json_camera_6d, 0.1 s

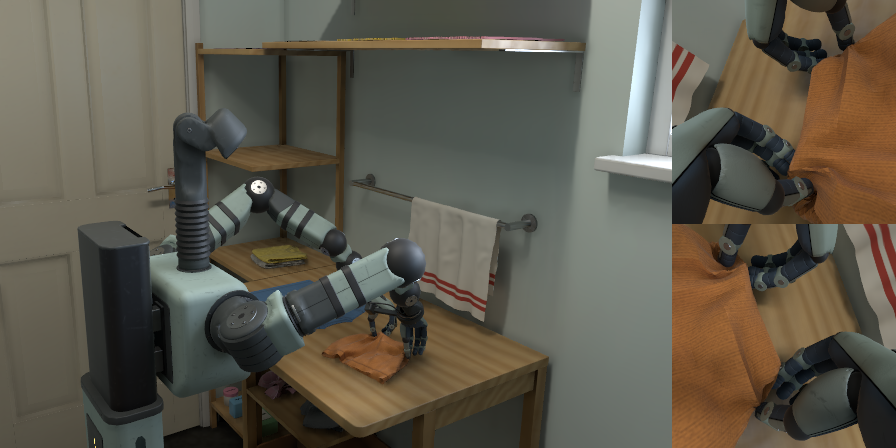R 179 311 1589, -2 99 16, 41 -14 90, 13, tips 12 26 105, 18 52 105, 4 52 105, -11 52 102. L 113 281 1679, -10 96 26, -99 -9 -8, 13, tips 13 -26 105, 17 -52 106, 4 -52 106, -10 -52 102. Base. Camera 726, 1 -97 -25
{"right": {"position": [0.179, 0.311, 1.589], "rotation": [-0.914, -0.080, 0.399, 0.406, -0.135, 0.904], "gripper": 0.013, "thumb": [0.012, 0.026, 0.105], "index": [0.018, 0.052, 0.105], "middle": [0.004, 0.052, 0.105], "ring": [-0.011, 0.052, 0.102]}, "left": {"position": [0.113, 0.281, 1.679], "rotation": [0.055, 0.270, -0.961, -0.993, -0.085, -0.081], "gripper": 0.013, "thumb": [0.013, -0.026, 0.105], "index": [0.017, -0.052, 0.106], "middle": [0.004, -0.052, 0.106], "ring": [-0.010, -0.052, 0.102]}, "base": [0.000, 0.000, 0.000]}

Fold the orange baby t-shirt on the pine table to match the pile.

{"right": {"position": [0.182, 0.310, 1.588], "rotation": [-0.913, -0.084, 0.399, 0.408, -0.168, 0.898], "gripper": 0.020, "thumb": [0.013, 0.024, 0.104], "index": [0.018, 0.055, 0.105], "middle": [0.004, 0.055, 0.105], "ring": [-0.011, 0.056, 0.102]}, "left": {"position": [0.114, 0.280, 1.681], "rotation": [0.056, 0.270, -0.961, -0.996, -0.056, -0.073], "gripper": 0.017, "thumb": [0.013, -0.025, 0.105], "index": [0.017, -0.053, 0.106], "middle": [0.004, -0.053, 0.106], "ring": [-0.010, -0.054, 0.102]}, "base": [0.000, 0.000, 0.000]}
